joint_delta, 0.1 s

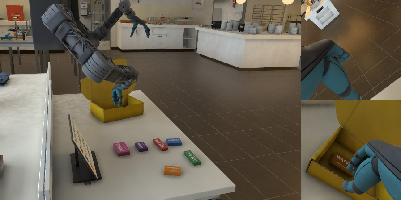R joints 44 47 -81 110 85 -56 -63, 322 -81 105, 0 0 -100, -42 91 0, 25, tips 15 27 125, 21 68 125, 4 67 125, -12 67 121. L joints 30 47 -1 121 48 -103 23, 508 355 440, 0 0 -100, -100 0 0, 96, tips 15 12 123, 21 -106 124, 4 -106 125, -13 -107 122. Torso joints 494. Base. Camera 199 -1589 636, 19 93 -32, 98 -19 4

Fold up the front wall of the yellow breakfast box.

R481487493467493517475497t500501500i501500500m500499500r500499500 B500500500
